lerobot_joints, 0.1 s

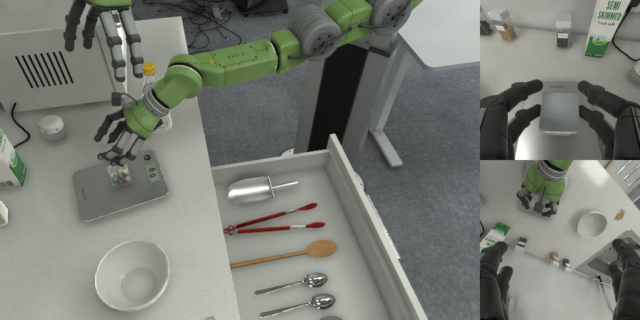R joints 0 62 51 15 128 138 44, 722 -201 1319, 34 1 -94, 12 99 5, 126, tips 18 -74 147, 18 74 147, -18 74 147, -18 -74 147. L joints -35 49 19 23 10 -42 101, 742 -267 1054, 66 -46 -59, -57 -82 -1, 42, tips 18 29 146, 18 -29 146, -18 -30 147, -18 30 147. Torso joints 795. Camera 1068 320 1721, -54 -36 -76, -55 83 0
{"right_j1.pos": 0.1, "right_j2.pos": 61.5, "right_j3.pos": 51.3, "right_j4.pos": 15.2, "right_j5.pos": 127.5, "right_j6.pos": 138.3, "right_j7.pos": 44.5, "right_grip.pos": 100, "right_thumb_x.pos": 18.4, "right_thumb_y.pos": -73.8, "right_thumb_z.pos": 146.7, "right_index_x.pos": 18.4, "right_index_y.pos": 73.6, "right_index_z.pos": 146.7, "right_middle_x.pos": -18.4, "right_middle_y.pos": 73.6, "right_middle_z.pos": 146.7, "right_ring_x.pos": -18.4, "right_ring_y.pos": -73.6, "right_ring_z.pos": 146.7, "left_j1.pos": -35.3, "left_j2.pos": 48.8, "left_j3.pos": 18.9, "left_j4.pos": 22.6, "left_j5.pos": 9.9, "left_j6.pos": -42.1, "left_j7.pos": 101.4, "left_grip.pos": 34, "left_thumb_x.pos": 18.5, "left_thumb_y.pos": 29.2, "left_thumb_z.pos": 146.3, "left_index_x.pos": 18.4, "left_index_y.pos": -29.2, "left_index_z.pos": 146.4, "left_middle_x.pos": -18.4, "left_middle_y.pos": -29.9, "left_middle_z.pos": 146.6, "left_ring_x.pos": -18.4, "left_ring_y.pos": 30.2, "left_ring_z.pos": 146.8, "t1.pos": 794.9}

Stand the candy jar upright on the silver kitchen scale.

{"right_j1.pos": 0.2, "right_j2.pos": 61.6, "right_j3.pos": 51.3, "right_j4.pos": 15.2, "right_j5.pos": 127.6, "right_j6.pos": 138.3, "right_j7.pos": 44.4, "right_grip.pos": 100, "right_thumb_x.pos": 18.4, "right_thumb_y.pos": -73.8, "right_thumb_z.pos": 146.7, "right_index_x.pos": 18.4, "right_index_y.pos": 73.6, "right_index_z.pos": 146.7, "right_middle_x.pos": -18.4, "right_middle_y.pos": 73.6, "right_middle_z.pos": 146.7, "right_ring_x.pos": -18.4, "right_ring_y.pos": -73.6, "right_ring_z.pos": 146.7, "left_j1.pos": -35.1, "left_j2.pos": 49.7, "left_j3.pos": 16.6, "left_j4.pos": 22.0, "left_j5.pos": 9.6, "left_j6.pos": -39.5, "left_j7.pos": 100.4, "left_grip.pos": 34, "left_thumb_x.pos": 18.5, "left_thumb_y.pos": 29.4, "left_thumb_z.pos": 146.4, "left_index_x.pos": 18.4, "left_index_y.pos": -29.2, "left_index_z.pos": 146.3, "left_middle_x.pos": -18.4, "left_middle_y.pos": -16.9, "left_middle_z.pos": 143.6, "left_ring_x.pos": -18.4, "left_ring_y.pos": 15.2, "left_ring_z.pos": 143.7, "t1.pos": 795.0}
